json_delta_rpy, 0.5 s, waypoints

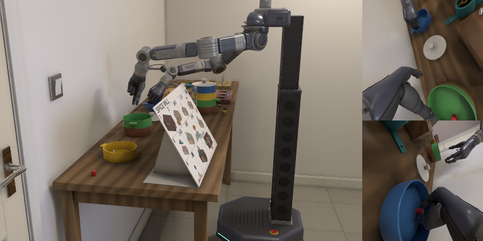R 652 0 25, 51 4 -86, 4 100 7, 2, tips 16 33 124, 17 56 126, 6 45 62, -10 43 56, -22 42 51. L 632 372 141, 14 40 -91, -36 87 33, 96, tips 15 12 123, 24 -105 125, 7 -106 125, -10 -40 66, -22 -39 59. Base. Camera 87 2171 596, 17 -94 -28, -98 -18 0

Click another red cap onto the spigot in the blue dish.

{"right": {"position": {"x": -3.2, "y": -0.7, "z": 9.3}, "rotation": {"roll": -3.7, "pitch": 0.2, "yaw": 0.1}, "grip": 0.11, "thumb": {"thumb_x": 0.3, "thumb_y": -6.4, "thumb_z": 0.5}, "index": {"index_x": -0.6, "index_y": 8.1, "index_z": 0.4}, "middle": {"middle_x": 0.0, "middle_y": 0.0, "middle_z": 0.9}, "ring": {"ring_x": 0.0, "ring_y": -0.4, "ring_z": 1.0}, "little": {"little_x": 0.4, "little_y": 0.0, "little_z": -0.1}}, "left": {"position": {"x": 0.1, "y": -0.1, "z": -0.1}, "thumb": {"thumb_x": -0.2, "thumb_y": -0.5, "thumb_z": 0.2}, "index": {"index_x": 0.0, "index_y": -1.7, "index_z": 0.1}, "middle": {"middle_x": -0.1, "middle_y": 0.5, "middle_z": 0.2}, "ring": {"ring_x": -0.1, "ring_y": -0.2, "ring_z": -0.7}, "little": {"little_x": 0.4, "little_y": 0.4, "little_z": -0.3}}}
